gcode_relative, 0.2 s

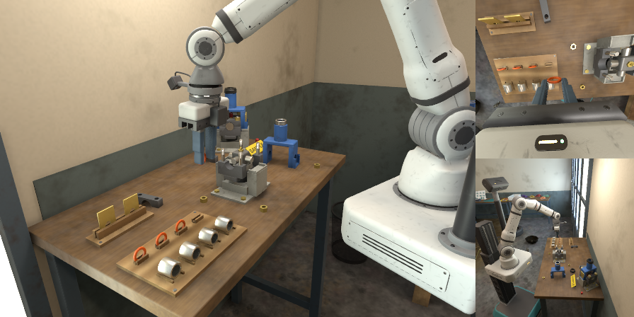R 336 449 161, 6 3 -100, 38 -92 0, 28. Base. Camera -253 770 407, 77 -53 -36, -57 -82 -2

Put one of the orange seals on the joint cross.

G91 G1 X9.1 Y-44.7 Z13.5 A-0.4 B1.2 C0.0 S0.0
